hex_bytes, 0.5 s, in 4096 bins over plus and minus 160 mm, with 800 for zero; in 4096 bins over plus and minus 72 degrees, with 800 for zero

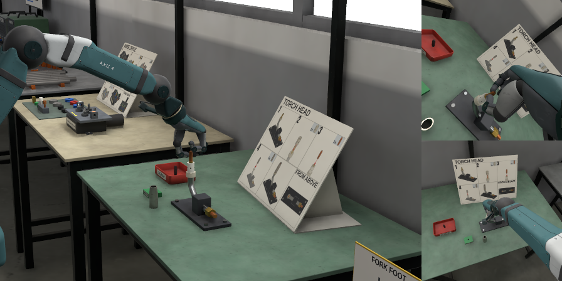R -50 550 1833, 0 100 0, 83 0 56, 2, tips 19 34 105, 18 60 108, 7 44 72. Camera 693, 0 26 97, 100 -1 0

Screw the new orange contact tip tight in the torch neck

801800800800800800FE778C84C80686B7AD7F5800800800
